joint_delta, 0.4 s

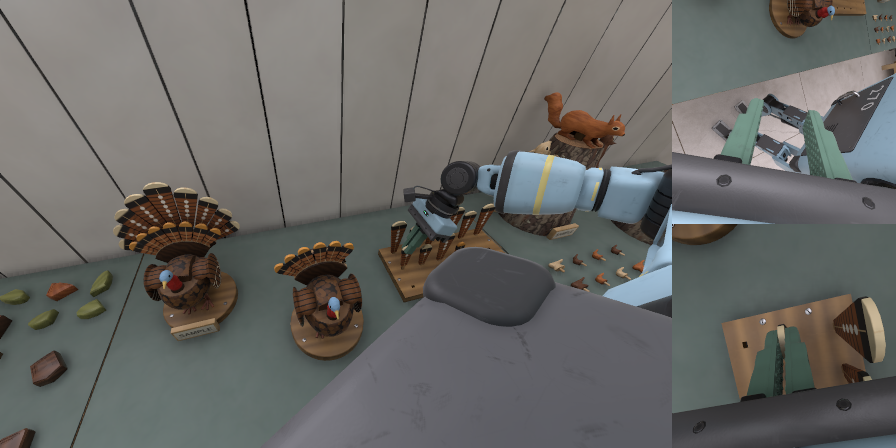R joints 125 96 -121 106 106 -62 -62, 371 -482 106, 17 37 -91, 91 -42 0, 5. L joints 79 73 -21 123 -47 90 13, 329 257 410, 0 -70 -71, -72 -49 48, 37. Torso joints 458. Base. Head -40 42. Camera 146 -54 581, 57 -48 -66, -64 -77 0

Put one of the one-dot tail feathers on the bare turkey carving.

R519470576561454405633495 L499500500499500500499500 B500500500
